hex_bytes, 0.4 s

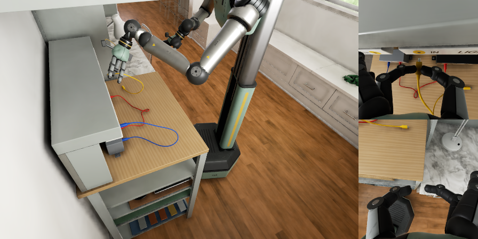R -66 663 1226, -60 75 -27, -54 -14 83, 24, tips 0 -22 129, 23 102 129, 0 20 130, -23 103 129. L -299 553 822, -46 76 -45, -40 28 87, 6, tips 0 14 129, 23 -103 128, 0 -10 131, -23 -100 131. Base. Camera 783, 3 71 70, 100 -5 0

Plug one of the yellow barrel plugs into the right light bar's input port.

800800800800800800CE680080080080080080080080080080080080085F80283680A7E67F1FFF800800800800800800800800800800800800800800800
